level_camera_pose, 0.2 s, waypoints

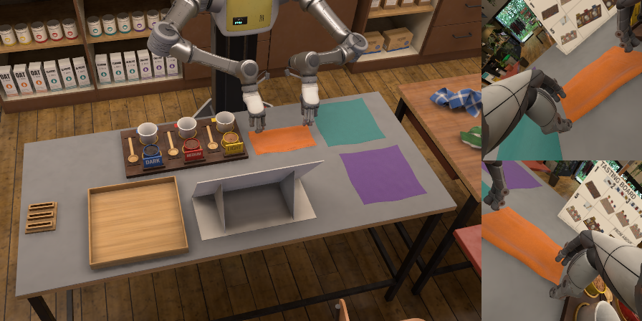R 113 1352 1425, 0 100 0, 30 0 -95, 53, tips 11 4 134, 27 73 138, 7 74 138, -10 43 71. L 313 1351 1478, 0 100 -1, -16 1 99, 49, tips 13 -18 134, 26 -83 135, 6 -83 135, -11 -43 72. Base. Camera 2231, 3 74 67, 100 -3 0
R528838606500600500530500405053t500500500i500500500m500500500r500500500 L578838619500600499484501599049t500500500i500500500m500500500r500500500 B500500500

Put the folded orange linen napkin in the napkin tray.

R528838606500600500530500405049t500501500i499495499m500496499r499500500 L578838619500600499484501599056t498510500i501502501m501502501 B500501500
